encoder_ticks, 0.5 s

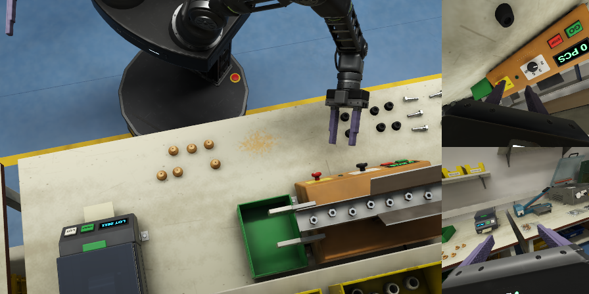R joints 31 -15 -10 143 80 54 39, 449 -260 281, 81 51 -28, 54 -84 4, 110. L joints 109 24 -2 112 91 77 -15, 130 689 114, 84 42 -34, -13 77 62, 50. Torso joints 543. Camera 704 634 1337, -28 -17 -94, -54 84 1
2400,1873,1931,3680,2953,2666,2488,110,3294,2323,2027,3327,3080,2919,1875,50,543

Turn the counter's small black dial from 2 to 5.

2400,1873,1931,3680,2953,2666,2488,110,3294,2318,2037,3375,3221,2865,1998,50,543
